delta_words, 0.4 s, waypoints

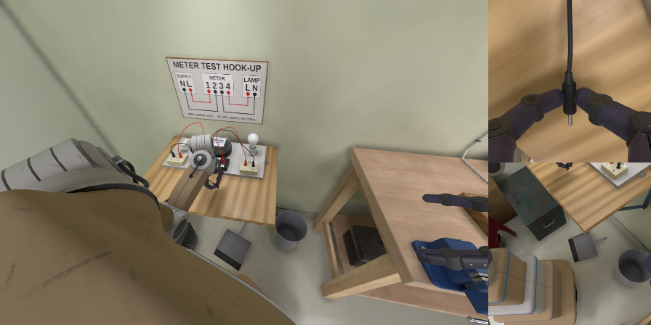R 294 247 111, -58 68 44, 71 16 69, 126, tips 0 -74 146, 0 74 147. L -129 592 444, 6 100 2, 63 -6 78, 7, tips 0 12 145, 0 -12 146. Base. Camera 647, 0 71 70, 100 0 0

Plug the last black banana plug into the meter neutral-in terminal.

R right 0 L left 51 up 31 away 52 tipaway 7 ccw 19 tipright 4 close 7t500494497i500510496 B500500500
